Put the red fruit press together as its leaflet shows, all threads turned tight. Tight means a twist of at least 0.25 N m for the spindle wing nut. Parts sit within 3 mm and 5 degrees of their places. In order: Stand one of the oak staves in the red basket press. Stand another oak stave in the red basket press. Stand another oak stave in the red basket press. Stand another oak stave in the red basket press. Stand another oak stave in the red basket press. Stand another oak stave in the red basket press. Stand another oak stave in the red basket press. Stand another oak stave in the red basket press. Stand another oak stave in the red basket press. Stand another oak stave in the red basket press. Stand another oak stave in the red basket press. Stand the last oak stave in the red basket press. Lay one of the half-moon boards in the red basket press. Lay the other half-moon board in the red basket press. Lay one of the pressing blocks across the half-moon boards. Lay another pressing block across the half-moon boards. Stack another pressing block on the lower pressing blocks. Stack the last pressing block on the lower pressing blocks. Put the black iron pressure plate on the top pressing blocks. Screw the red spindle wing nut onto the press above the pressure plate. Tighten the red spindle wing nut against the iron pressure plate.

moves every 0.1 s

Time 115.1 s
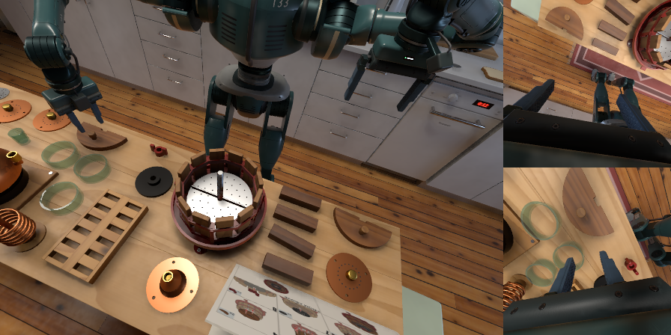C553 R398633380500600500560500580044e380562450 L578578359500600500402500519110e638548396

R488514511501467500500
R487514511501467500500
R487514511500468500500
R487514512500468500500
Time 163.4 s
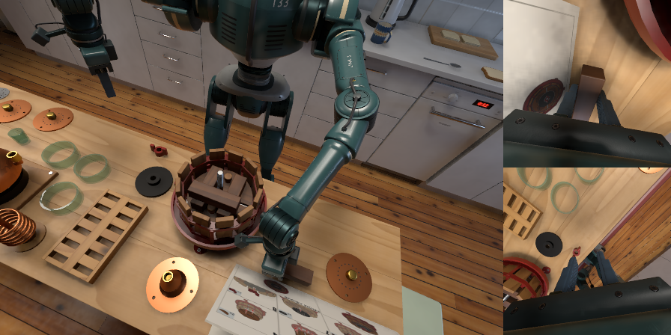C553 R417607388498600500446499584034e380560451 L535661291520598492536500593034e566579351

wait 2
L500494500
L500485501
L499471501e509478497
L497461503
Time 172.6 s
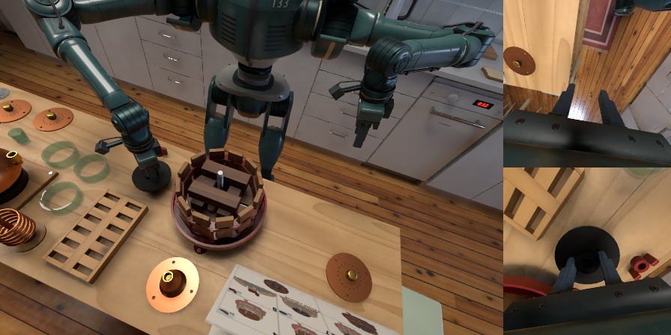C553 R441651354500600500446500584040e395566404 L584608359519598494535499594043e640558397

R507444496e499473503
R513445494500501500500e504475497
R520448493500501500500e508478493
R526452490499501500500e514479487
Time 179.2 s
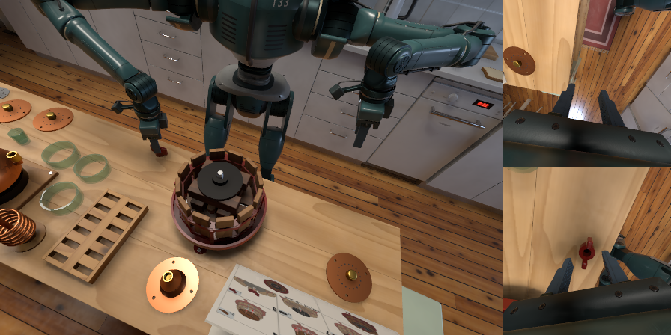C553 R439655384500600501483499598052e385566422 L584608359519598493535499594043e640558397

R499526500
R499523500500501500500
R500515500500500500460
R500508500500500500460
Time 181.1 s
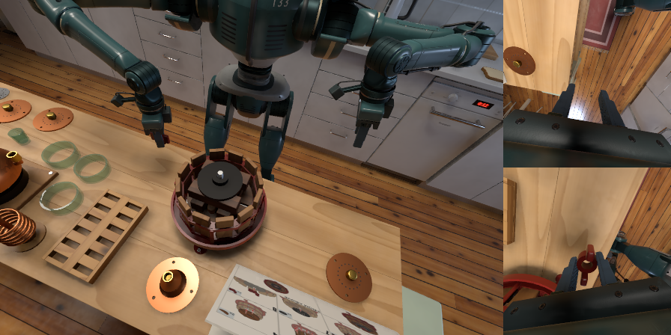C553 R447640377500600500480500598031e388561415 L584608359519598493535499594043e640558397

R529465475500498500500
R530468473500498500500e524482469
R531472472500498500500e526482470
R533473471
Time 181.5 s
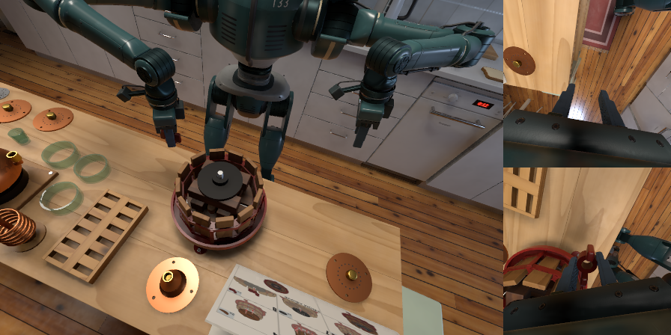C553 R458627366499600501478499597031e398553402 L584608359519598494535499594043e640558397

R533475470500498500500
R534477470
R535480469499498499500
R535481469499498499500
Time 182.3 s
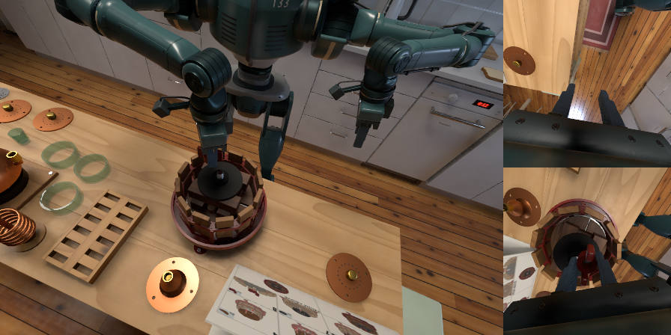C553 R489610337499600501472499596031e429549380 L584608359519598493535499594043e640558397

R517505484
R507508493
R501506498
hold
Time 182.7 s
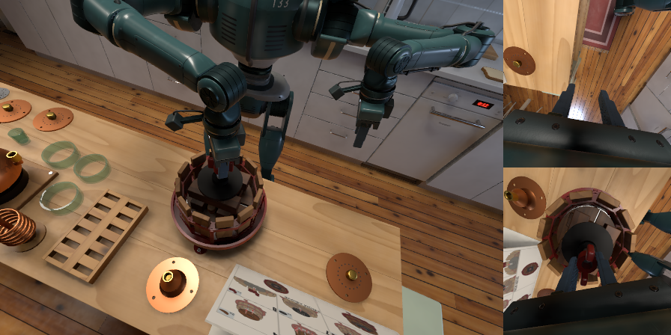C553 R494612332499600500471500596031e435551377 L584608359519598493535499594043e640558397

hold
R500503500
R500506500
R500507500500499499500e500499500
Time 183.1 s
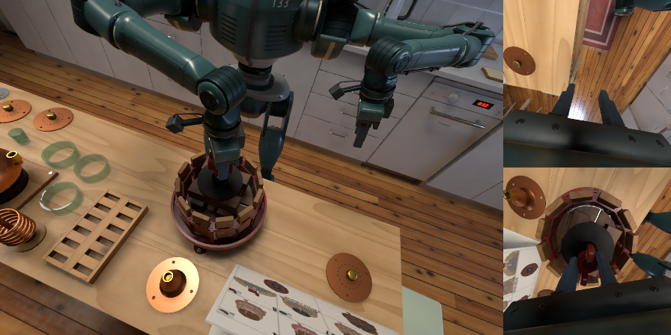C553 R494614332500600500471500596031e435552377 L584608359519598493535499594043e640558397

R500507500
R500505500
R500504500
hold
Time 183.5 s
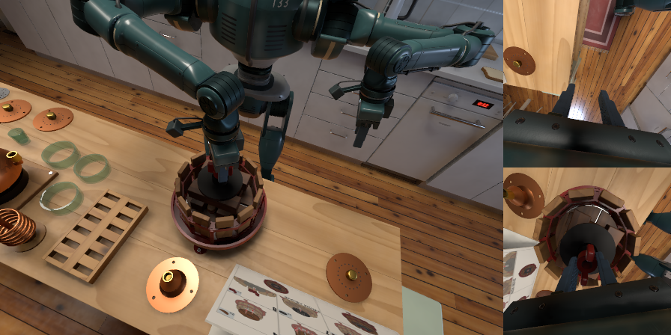C553 R493616332500600500470500595031e435552377 L584608359519598493535500594043e640558397

R501501500500504500500
R501501500500524500500
R501501500500544500500
R501502500500553500500
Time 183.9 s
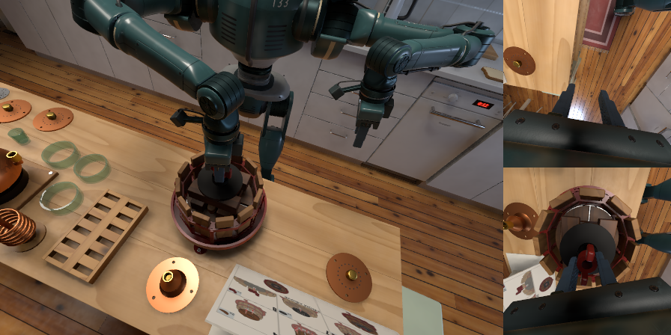C553 R493616332500600500514500599031e435551377 L584608359519598493535500594043e640558397

R501502500500555500500
R501502500500555500500
R501502501500555500500
R501501501499555500500
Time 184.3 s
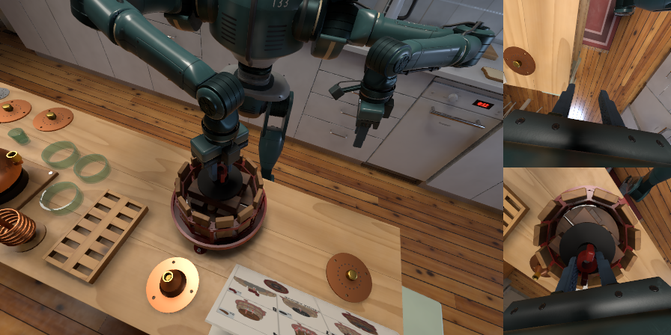C553 R493616332500600500583500556031e436549377 L584608359519598493535499594043e640558397

R501501501500556500500e504490501
R501501501500555500500
R501501501500555500500
R501501501500554500500
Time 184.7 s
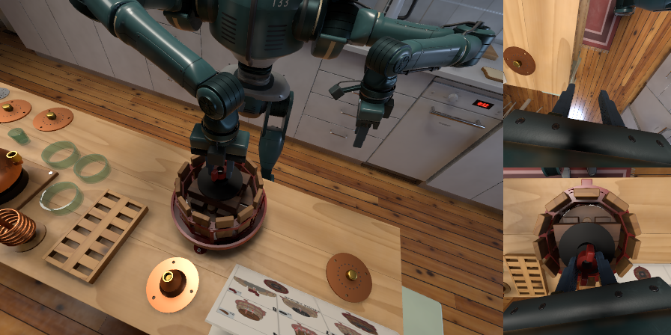C553 R493616332500600500597500476031e437545378 L584608359519598493535499594043e640558397

R501501501500555500500
R502501501500555500500
R502501501500555500500e507489502
R502501501500555500500
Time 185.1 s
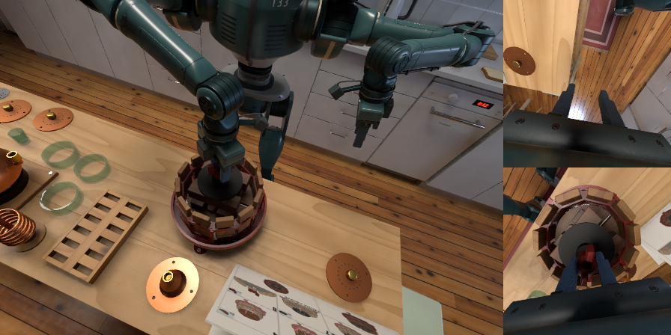C553 R493616332500600500547500412031e439541379 L583608359519598493535499594043e640558397

R502501501499555500500
R502501501499555500500
R502501500500551499500
R502501500500532499500
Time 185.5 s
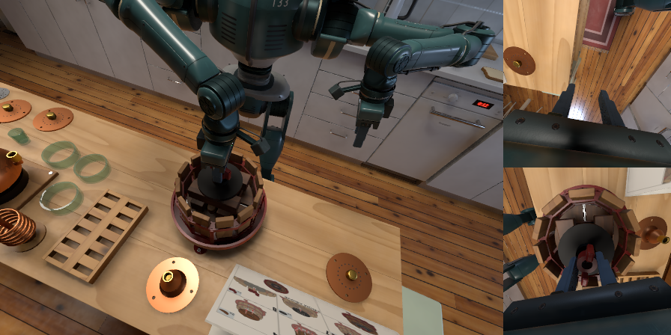C553 R493616332500600500479500402031e442537380 L584608359519598493535499594043e640558397

hold
hold
hold
R502501500500500500535
hold
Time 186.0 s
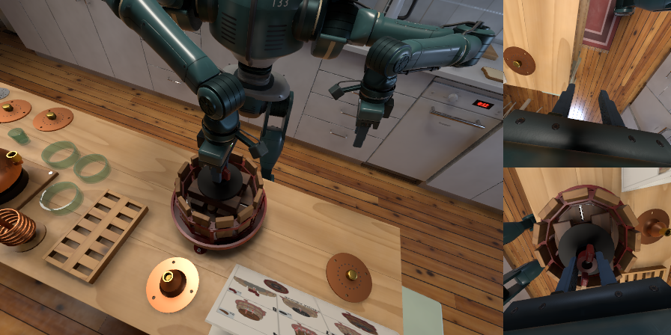C553 R493616332499600500469500405031e442537380 L584608359519598493535500594043e640558397

hold
R500501500
hold
hold
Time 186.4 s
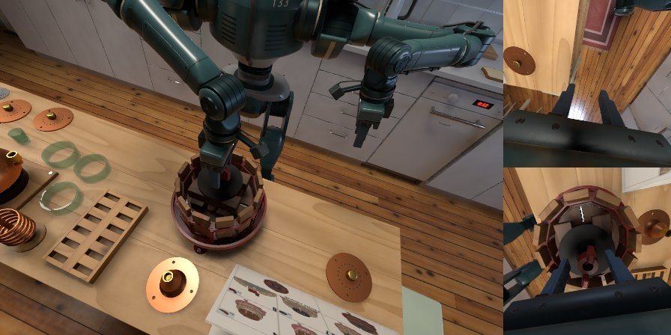C553 R494617332500600500469500405066e443537379 L584608359519598493535499594043e640558397

hold
hold
R494496505500496500500
R482489514500490500500
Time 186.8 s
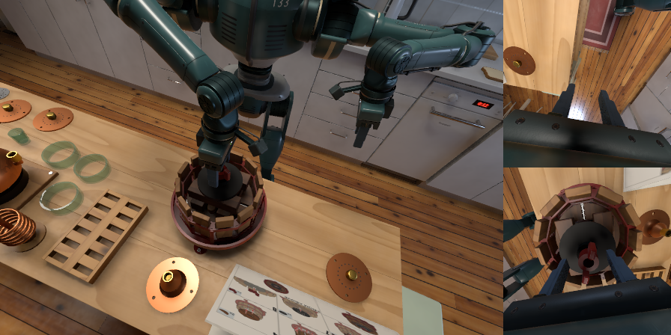C553 R493616333500600500471500404066e441536380 L584608359519598494535499594043e640558397

R479487522500485500500
R487489526500484500500
R498494525500484500500
R505498522500484500500
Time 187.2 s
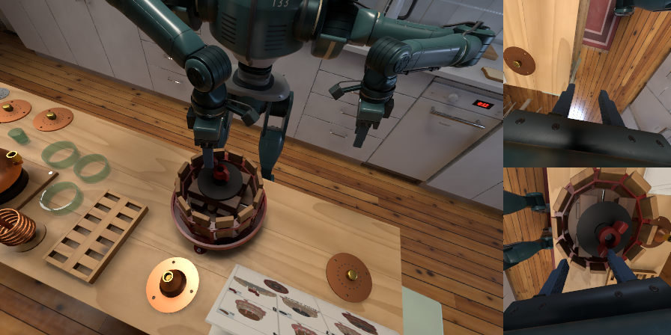C553 R487612344500600499494499400067e432531385 L584608359519598493535499594043e640558397

R511500517501484500500
R516500511501484500500
R519501502500484500500
R518501493500484500500
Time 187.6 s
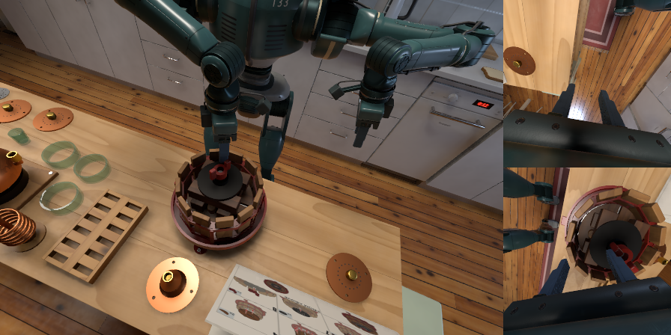C553 R494612348500600500521500402066e434532384 L584608359519598493535499594043e640558397

R513500485500484500500
R507500478500484500500
R499501474500484500500
R490501474500484500500
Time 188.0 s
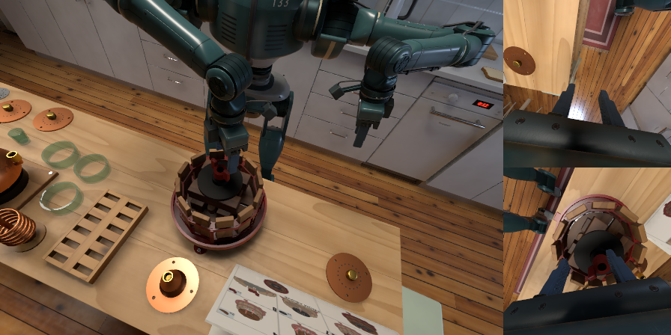C553 R495612338500600501544501410066e438536381 L584608359519598493535500594043e640558397

R481501478500484500500
R475500484499484500500
R472500492499484500500
R472501501500484500500
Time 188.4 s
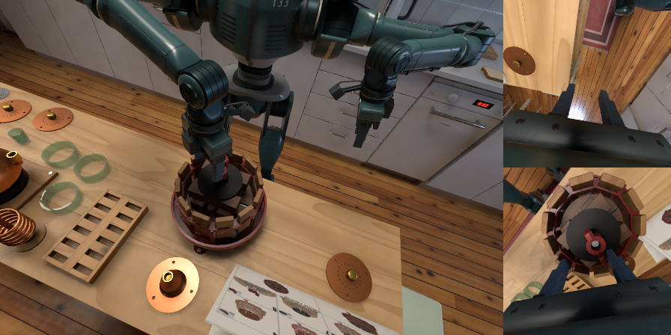C553 R485612333500600500565500424067e433540381 L584608359519598493535499594043e640558397

R477501509500485500500
R483500515500485500500
R491500519500484501500
R501500519500484501500e493494506
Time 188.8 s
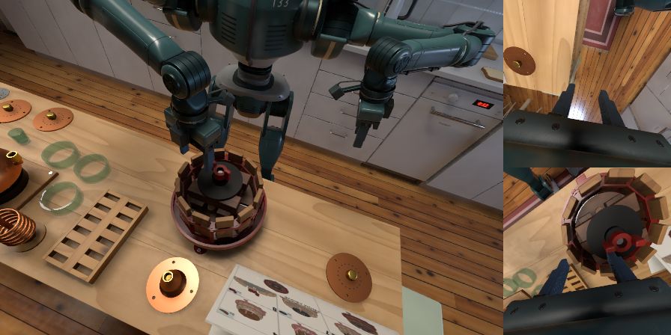C553 R479613340500600499581500442067e424539385 L584608359519598494535499594043e640558397

R509500515500484500500
R516500510501484500500
R521501503501484500500
R522501494500484500500
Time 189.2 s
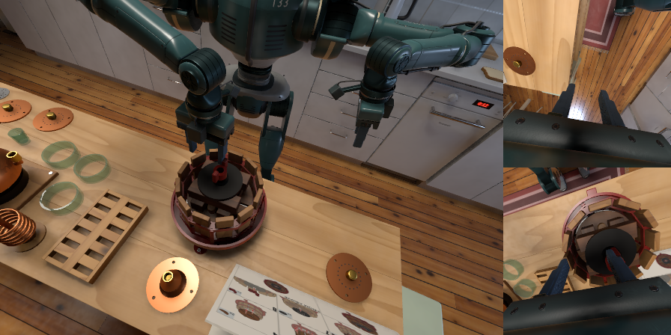C553 R486613342500600500593500463065e427539384 L584608359519598493535499594043e640558397

R519501485500484500500
R515500477500484500500
R507500473500484499500
R498501471500484499500
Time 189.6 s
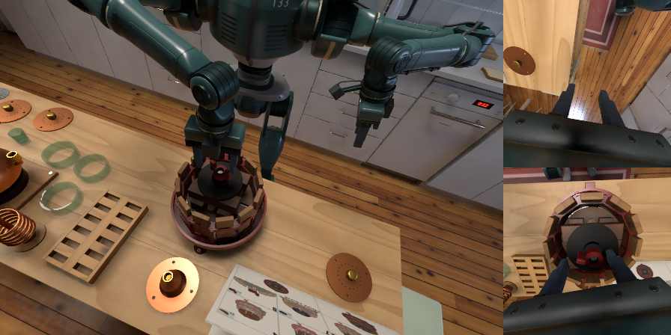C553 R491613332500600500599500487066e434543380 L584608359519598493535500594043e640558397

R489501474500484500500
R482500479500484500500
R479500487500484500500
R477500494499485500500
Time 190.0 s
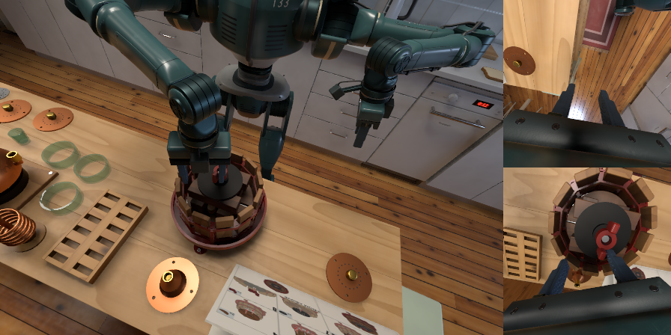C553 R483613325500600500599499511067e434547378 L584608359519598493535500594043e640558397

R478501502499485500500
R483501511500484501500
R492500516500483501500
R501500518500484500500
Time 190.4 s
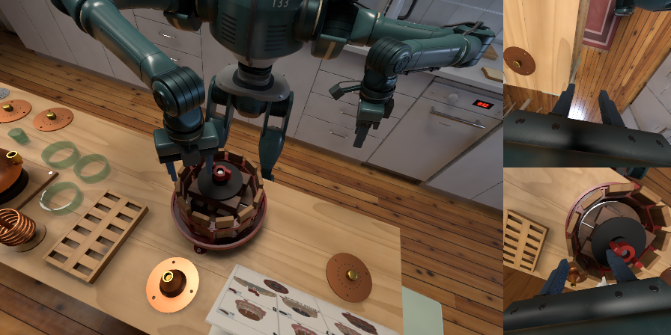C553 R478613330500600500594500535066e427547381 L584608359519598494535499594043e640558397

R510500517500484500500
R518500514501484500500
R524500506501484500500
R528500499500484500500
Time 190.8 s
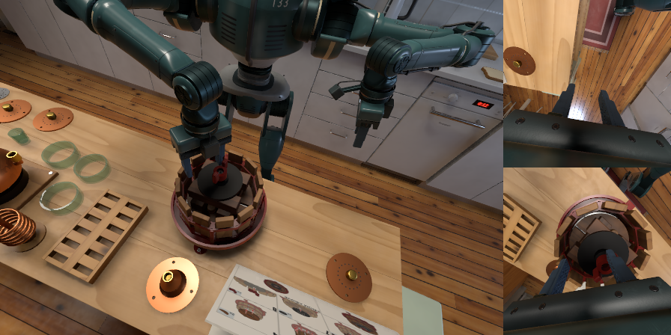C553 R486613333500600500583500556066e428547381 L584608359519598493535499594043e640558397

R527500490500484499500
R523501482501484499500
R516501477500484500500
R508501474499484500500
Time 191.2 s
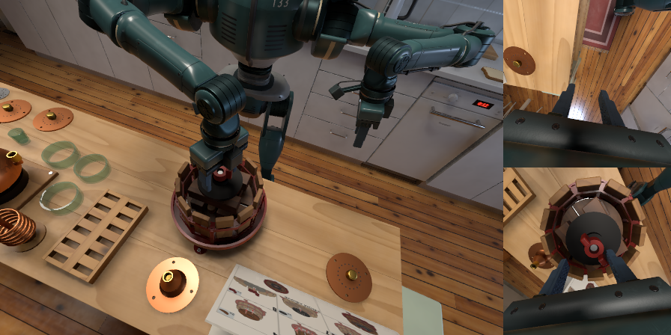C553 R493613327500600500568500573066e439550376 L584608359519598493535499594043e640558397

R498501474500485500500
R490501478500485500500
R484500484499484499500
R481500492499484500500
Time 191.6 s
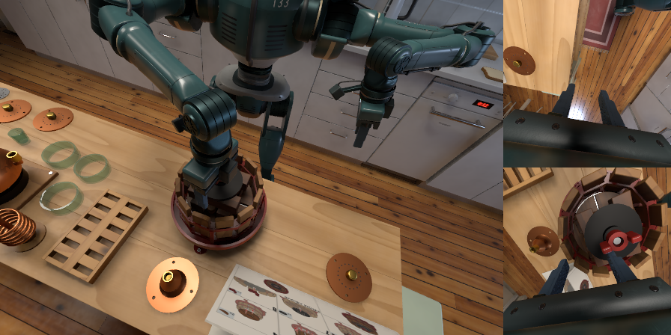C553 R489614317500600500546500589067e443553375 L584608359519598493535500594043e640558397

R481500502499484500500
R485501511500484500500
R491500517500484500500
R499500521500484500500
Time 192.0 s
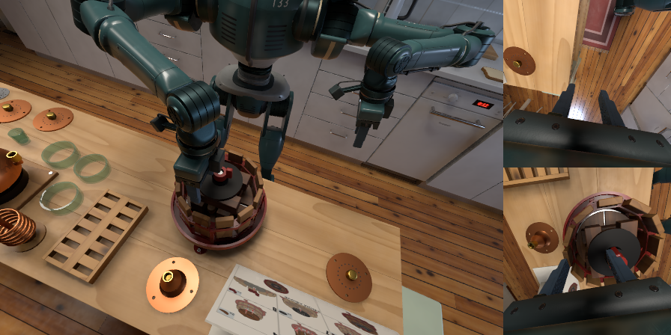C553 R484614322500600499524501597066e435552377 L584608359519598494535499594043e640558397

R509500521500484500500
R517500520501484500500e503494500
R525500515501484500500e512496497
R529500507500484500500
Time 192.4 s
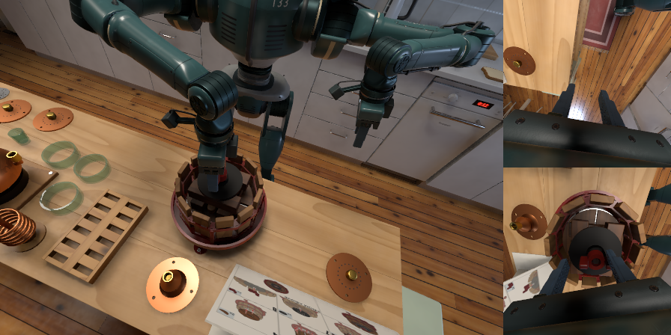C553 R492614329500600500499500600066e435551377 L584608359519598493535500594043e640558397

R525501502501484500500
R514501499501484500500
R501502502500484500500
R488505508499485500500
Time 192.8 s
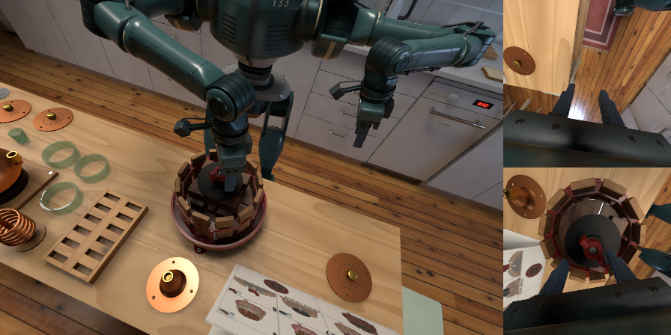C553 R497614330499600500477500597066e440552376 L584608359519598493535499594043e640558397

R486509510500485499500
R492512506500484499500
R498510501500488500500
hold
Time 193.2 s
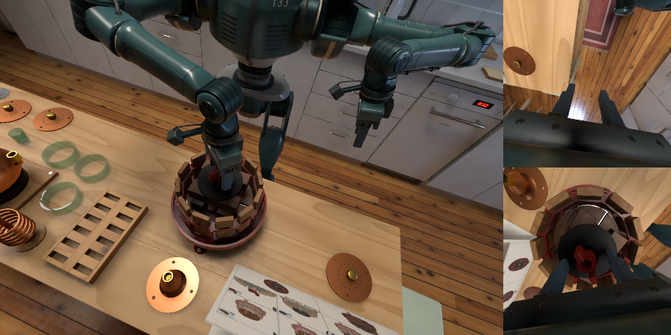C553 R493619332500600500456500590066e434554377 L584608359519598494535499594043e640558397

R500501500500499500500
R500500500
hold
R500500500500500500460
R500500500500500500460
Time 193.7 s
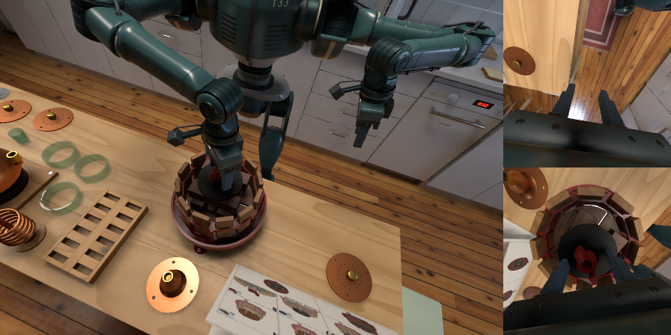C553 R493619332500600500456500590060e434554377 L584608359519598493535499594043e640558397

R500500500500500500460
R500500500500500500460
R500500500500500500460
R500500500500500500462
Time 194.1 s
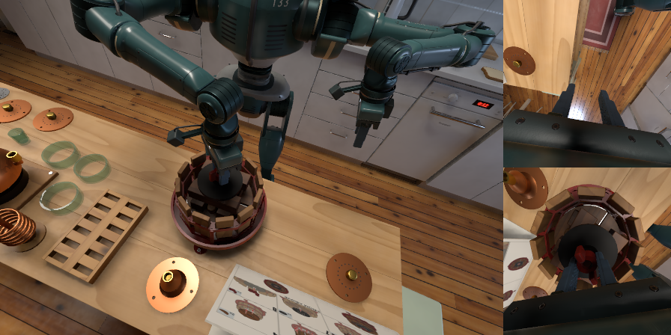C553 R493619332500600500456500590031e434554377 L584608359519598493535499594043e640558397

hold
hold
R500500501500510500500
R500500501500527500500
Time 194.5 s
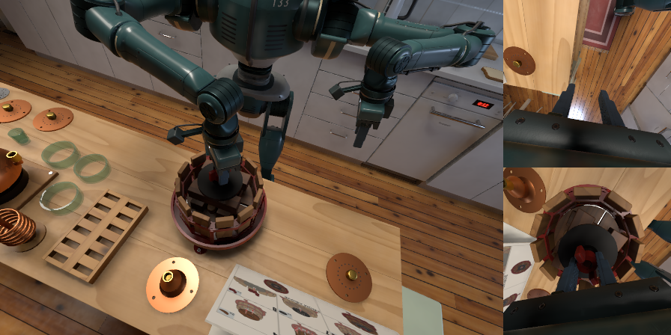C553 R493619332500600500467500594031e434554377 L584608359519598494535499594043e640558397

R500500501500538500500
R500500501500542500500
R500500501500543500500
R500500501500543500500e502493501
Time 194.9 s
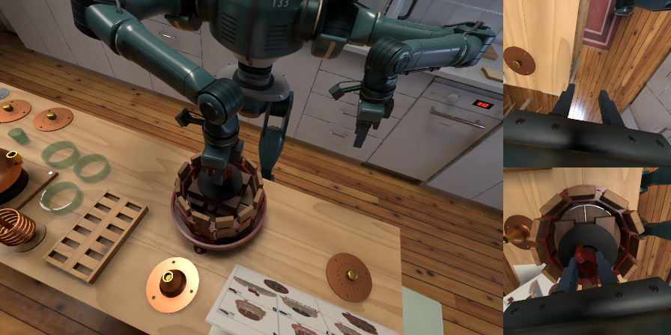C553 R493619332500600500528500596031e435553377 L584608359519598494535499594043e640558397

R500500501500540499500
R500499501500534499500
R500499501500530500500
R500499501500529500500
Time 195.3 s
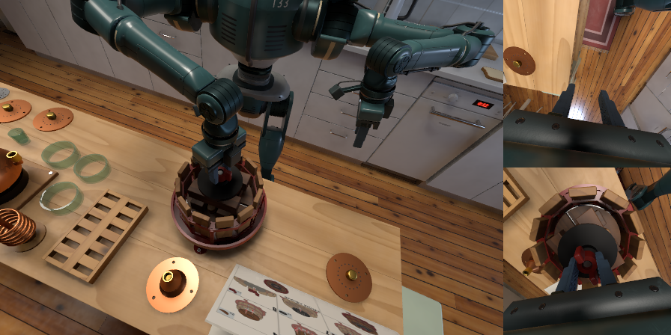C553 R493619332500600500566500575031e435551377 L584608359519598494535499594043e640558397

R500499501500529500500
R500500500500529500500
R501500500500529500500
R501500500500529500500
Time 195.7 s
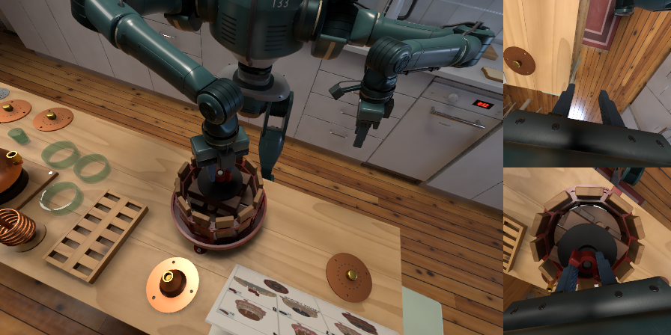C553 R493619332500600500593500536031e436550377 L584608359519598493535499594043e640558397

R500500500500522499500
R500500501500511500500
hold
hold
